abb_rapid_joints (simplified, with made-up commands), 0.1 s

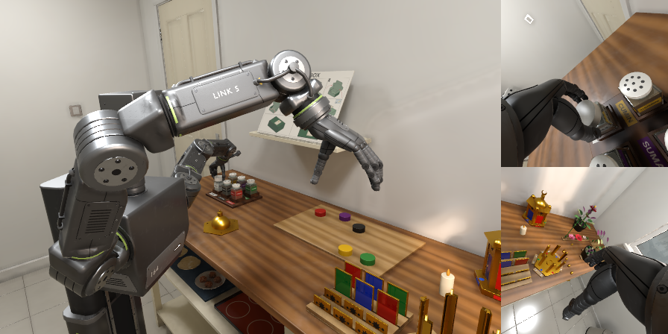R joints 151 15 -130 66 126 -73 36, 567 -107 1299, 0 0 -100, 100 0 0, 81, tips 13 -10 103, 18 89 104, 3 90 105, -11 90 102, -24 88 86. L joints 56 112 -100 36 95 -68 81, -67 852 954, 0 -1 -100, 88 -48 0, 53, tips 13 -6 104, 20 -72 106, 5 -72 105, -8 -34 54, -18 -33 48. Torso joints 671. Base. Camera 570 -663 1491, -28 92 -29, 96 28 -5
T_ROB_R: MoveAbsJ [150.9,15.4,-129.9,65.5,126.2,-72.7,36.2], v10, fine, tool0;
T_ROB_R: g_MoveTo 80.6;
T_ROB_R: Set_thumb [12.6,-10.4,103.3];
T_ROB_R: Set_index [17.7,89.0,104.3];
T_ROB_R: Set_middle [3.3,89.6,105.3];
T_ROB_R: Set_ring [-10.5,89.9,102.2];
T_ROB_R: Set_little [-23.7,87.9,85.8];
T_ROB_L: MoveAbsJ [56.4,112.0,-100.4,36.0,94.5,-68.1,80.6], v10, fine, tool0;
T_ROB_L: g_MoveTo 53.1;
T_ROB_L: Set_thumb [13.1,-6.3,104.5];
T_ROB_L: Set_index [20.1,-72.1,105.5];
T_ROB_L: Set_middle [5.4,-72.0,105.2];
T_ROB_L: Set_ring [-8.3,-33.5,53.9];
T_ROB_L: Set_little [-18.2,-33.0,47.8];
Set_torso [671.5];
Set_base [0.0,0.0,0.0];

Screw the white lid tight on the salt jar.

T_ROB_R: MoveAbsJ [150.8,15.4,-129.9,65.5,126.2,-72.7,36.2], v10, fine, tool0;
T_ROB_L: MoveAbsJ [64.1,99.9,-109.9,12.7,99.3,-75.5,77.4], v1000, fine, tool0;
T_ROB_L: g_MoveTo 53.2;
T_ROB_L: Set_thumb [13.1,-6.7,104.5];
T_ROB_L: Set_index [20.1,-71.9,105.4];
T_ROB_L: Set_middle [5.4,-71.4,105.3];
T_ROB_L: Set_ring [-8.4,-33.5,54.3];
T_ROB_L: Set_little [-18.2,-33.1,48.1];
Set_base [0.1,0.0,0.0];
